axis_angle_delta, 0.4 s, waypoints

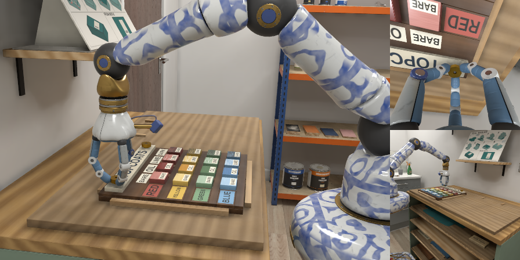R 614 18 64, 0 1 -100, 32 95 1, 21, tips 0 -19 146, 17 9 146, -15 9 146. Base. Camera 338 813 418, 12 -95 -28, -99 -14 3

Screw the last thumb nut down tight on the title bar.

position: -0.1 0.0 0.1; rotation: 0.00 0.01 -1.00 55.0; gripper: 0.6; thumb: 0.0 0.6 -0.2; index: -0.7 -0.5 -0.3; middle: 0.6 -0.7 -0.4
base: 0.0 0.0 0.0
